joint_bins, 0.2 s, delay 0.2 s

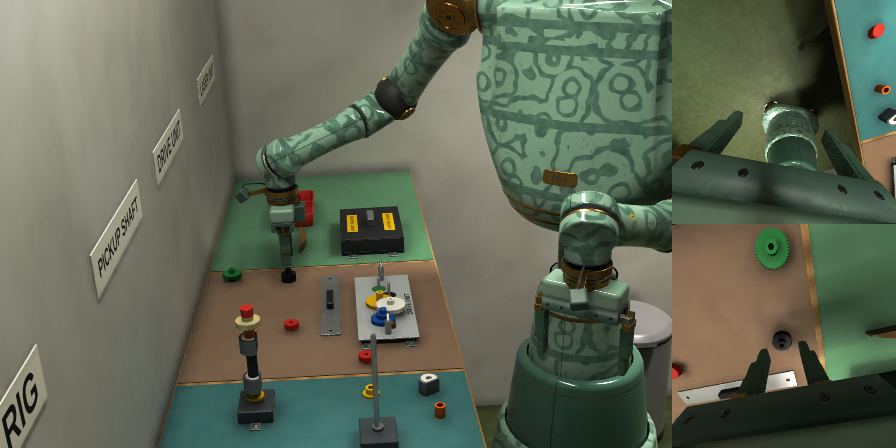R joints -27 37 27 87 73 -92 59, 188 -570 57, 1 1 -100, -82 -57 -1, 40. L joints 13 -2 -17 97 54 -138 71, 388 135 125, 0 0 -100, 0 -100 0, 110. Torso joints 493. Base. Camera 1496 508 808, -75 -54 -38, -57 82 -6

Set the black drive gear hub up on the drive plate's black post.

128 128 128 128 128 128 128 100 128 128 128 128 128 128 128 255 128 128 128 128
